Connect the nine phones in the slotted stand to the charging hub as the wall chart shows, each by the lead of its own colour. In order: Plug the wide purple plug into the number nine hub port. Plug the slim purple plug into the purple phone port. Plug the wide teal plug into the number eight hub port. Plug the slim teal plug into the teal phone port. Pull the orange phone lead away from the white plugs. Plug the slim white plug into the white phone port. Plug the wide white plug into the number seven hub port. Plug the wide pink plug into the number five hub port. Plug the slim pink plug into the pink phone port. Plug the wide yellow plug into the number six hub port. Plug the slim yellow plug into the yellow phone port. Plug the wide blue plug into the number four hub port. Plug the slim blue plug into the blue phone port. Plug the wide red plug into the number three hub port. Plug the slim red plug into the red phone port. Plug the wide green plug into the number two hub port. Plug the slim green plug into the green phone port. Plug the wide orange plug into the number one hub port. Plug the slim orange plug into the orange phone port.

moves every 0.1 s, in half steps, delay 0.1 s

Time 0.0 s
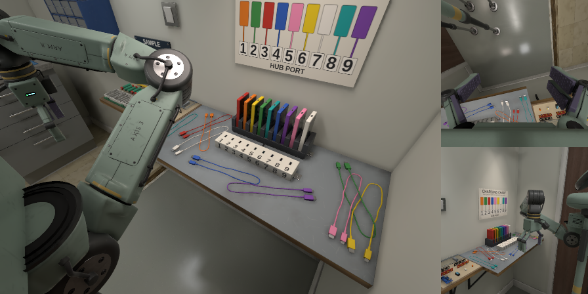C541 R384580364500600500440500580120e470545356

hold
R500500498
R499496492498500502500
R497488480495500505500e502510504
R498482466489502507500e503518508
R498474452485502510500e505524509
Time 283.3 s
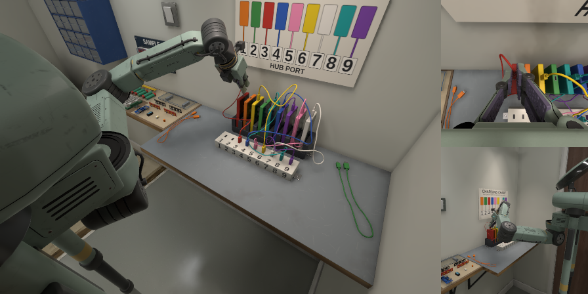C541 R517584430537578550580500440007e410568395

R500510500
R500510500
R500510500
R500514500
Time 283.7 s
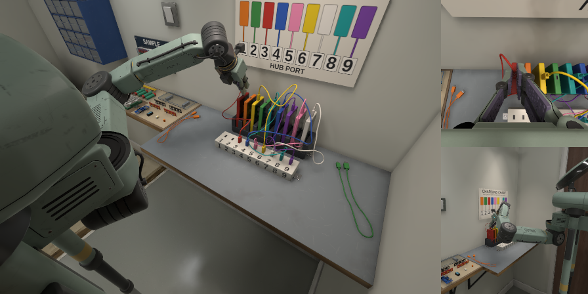C541 R517586430537578550580500441007e409569395

R500516500
R500518500
R500520500
hold
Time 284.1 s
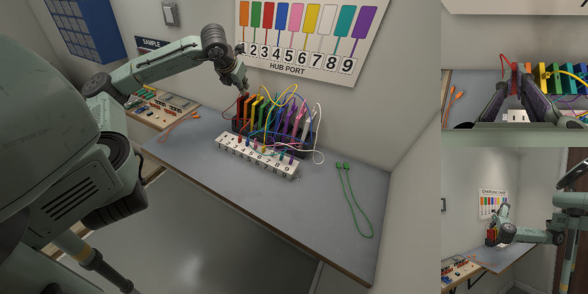C541 R516586430538577551580500441007e409570395

hold
hold
R500508502
R500504502496502502509
hold
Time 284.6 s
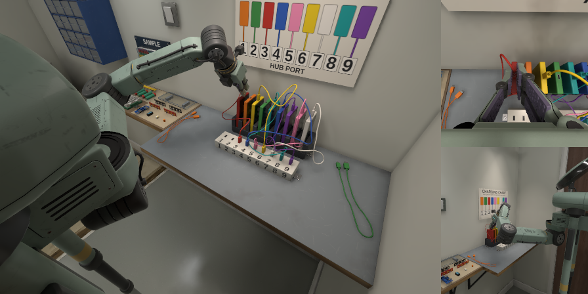C541 R516587430537578550580500440007e409570395

R500502500
hold
R500498498
R490484485
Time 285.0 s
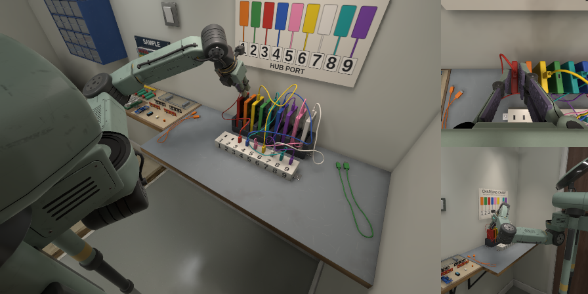C541 R516588430537579549580500440016e409570395

R478466471
R471452461493500505500
R471446459485498512500e505450491
R472446457478496515500e517440492
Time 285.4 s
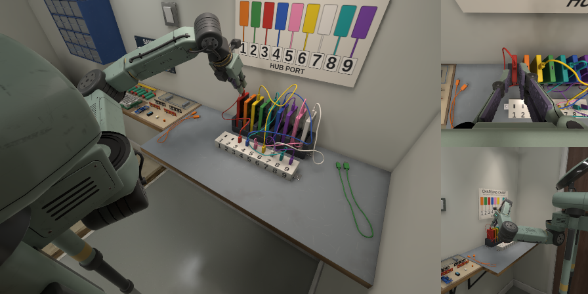C541 R512580423535581547580500440016e407567394

R474456455476490515500
R475482443481474512500
R472504425485458510500e511454489
R468518403485446508500e508452485
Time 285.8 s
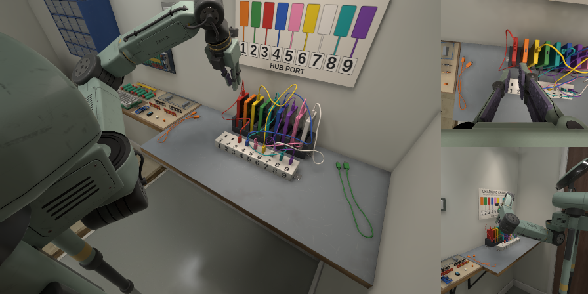C541 R506573412522590538588500452016e410556392

R466524389481436506500e514448482
R477528382476428505500e526444485
R495530378474422503500e543442487
R525530382474420499500e561444490
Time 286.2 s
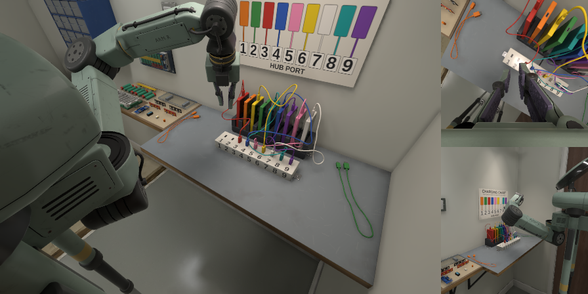C541 R500579385499596528600499505016e415542388

R553528393473420495500e586472507
R579524405477422493500e608506527
R592524418481428492500e619526531
R599524421487432492500e619516515
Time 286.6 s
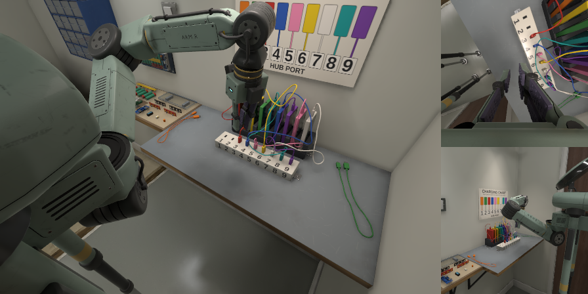C541 R513584367493599512585500553016e430539390

R603522420493432493500e622514505
R603520422498430496500e630522496
R603522422500430500500e630512479
R601524425500430502500e627514470
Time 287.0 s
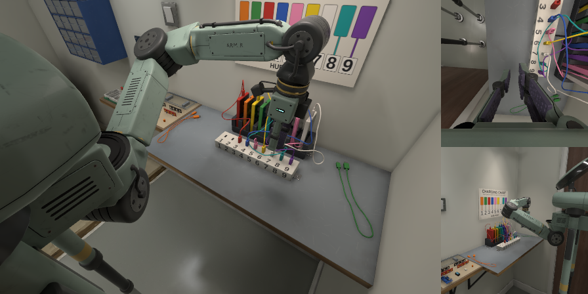C541 R534588350491600504549501587016e457542391

R602522427502430502500e620514461
R607526436500428500500e607508452
R609528452500424498500e595524456
R613532484501418496500e584534461
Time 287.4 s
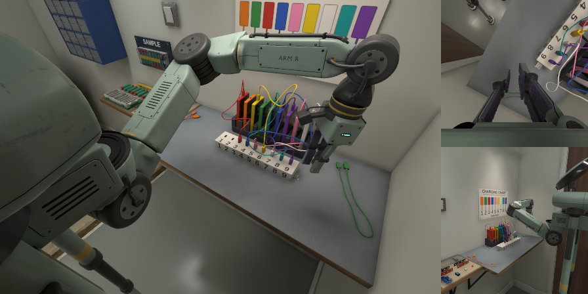C541 R556593336488599500497500600016e483544382

R609538520501418494534e559528470
R602538554501422492500e540520479
R594536575503426492500e532518482
R590538587505428491500
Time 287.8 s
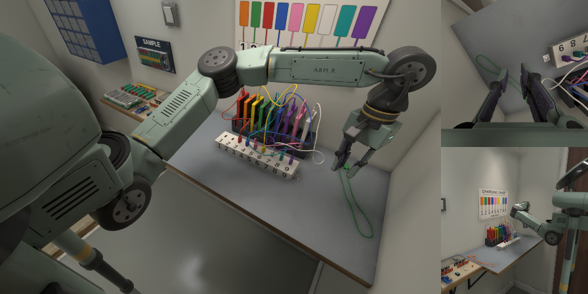C541 R578601341492600495443500582028e497550375

R586538590507432491500
R575534583509438493500
R565532570509448495500e538522467
R551538556507460495500e533522472
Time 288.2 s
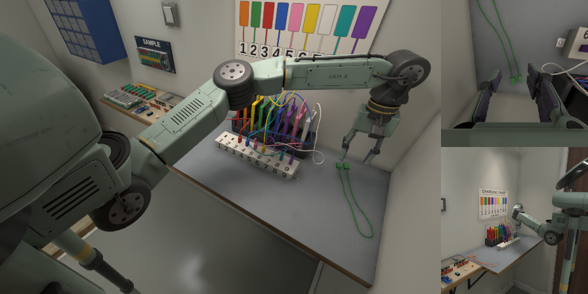C541 R595608358498600497411499546050e506556370

R535546540505470495500
R521544526504482498500
R510534513
R504518503
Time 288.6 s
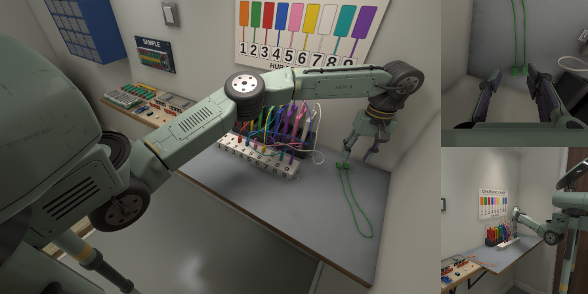C541 R602617366499600499404500529050e512562365

R500506502502500498500
hold
hold
hold
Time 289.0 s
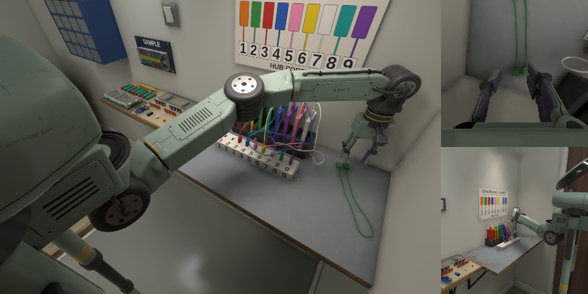C541 R602618366500600500404500529050e511563366

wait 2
R497512494500502500460
R492526487500504500460
R490534481500506500460
R490534481500506500463
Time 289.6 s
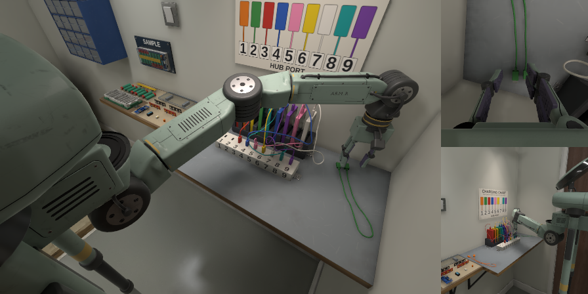C541 R601622364500600500405500531042e511563367

R492526485500506500500
R493518491e495500507
R495510495500502500500e500496502
hold
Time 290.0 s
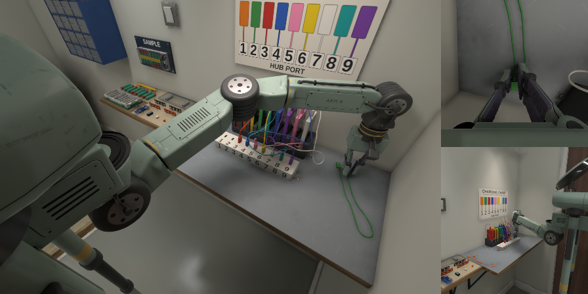C541 R599627361500600500406500534009e509565370

hold
R500500500
R500504500
R500508500
R500510500
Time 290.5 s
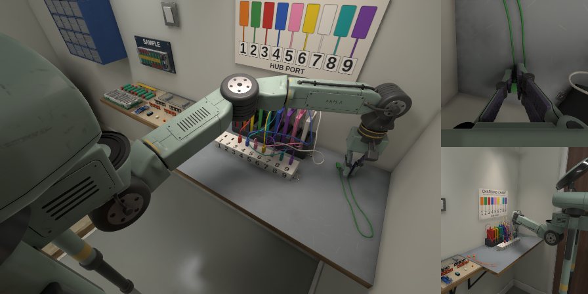C541 R599628361500600500406500535008e509565370

R500510500
R500510500
R500508500
hold
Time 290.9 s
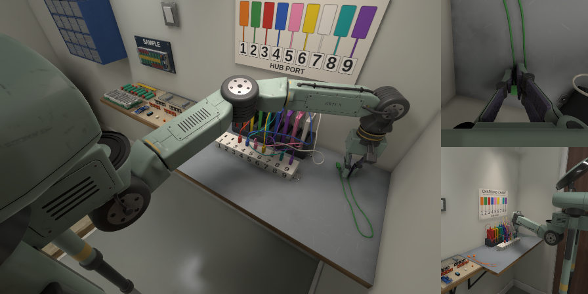C541 R599630361500600500406500535008e509566370

hold
hold
R500500500500500500534
hold
hold
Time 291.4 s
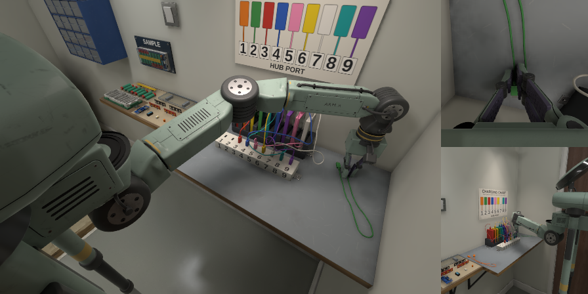C541 R599630361500600500406500534014e509566370

hold
R500502500
hold
hold
